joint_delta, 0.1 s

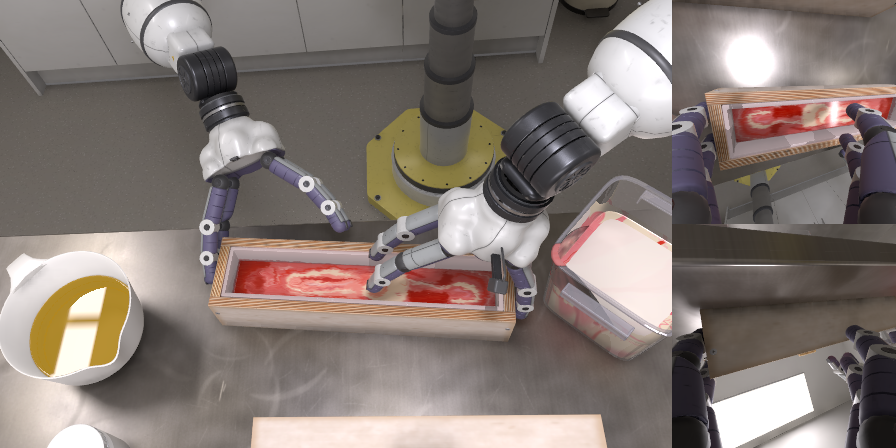R joints 85 29 -88 93 68 -30 -55, 897 75 84, 52 71 -48, -71 67 23, 202, tips 30 -131 229, 29 117 235, -29 117 235, -29 -131 229. L joints -49 142 41 87 -49 57 -38, 832 366 111, 20 -24 -95, 39 -87 31, 202, tips 29 117 234, 29 -127 230, -29 -128 230, -29 117 235. Torso joints 571. Camera 1232 508 1032, -38 -33 -86, -51 85 -11

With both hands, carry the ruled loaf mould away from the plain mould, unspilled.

R501495497496539516466500t499524509i500500500m500500500r500524509 L499497504503502491498499t500500500i500517507m500518507
